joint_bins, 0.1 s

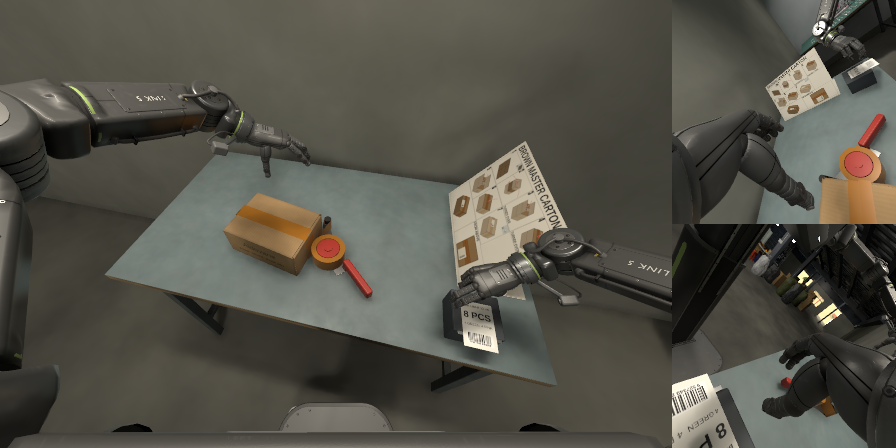R joints 75 79 -108 101 -39 61 66, 357 -293 170, 1 27 -96, -24 93 26, 50, tips 13 8 104, 19 70 105, 5 70 105, -8 34 55, -18 33 50. L joints 109 31 -130 67 -10 49 101, 618 115 336, 4 -20 -98, -21 96 -21, 81, tips 13 10 103, 17 -89 104, 3 -90 106, -11 -90 102, -23 -88 85. Torso joints 800. Base. Head 0 50. Camera 131 -1 706, 64 0 -77, 0 -100 0

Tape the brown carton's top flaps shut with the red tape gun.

132 114 124 127 122 120 137 158 128 128 128 128 128 128 128 128 128 128 128 128 128 128 128 128 128 128 128 128 128 128 255 128 128 128 128 128 128 128 128 128 128 128 128 128 128 128 128 128 128 128 128 128
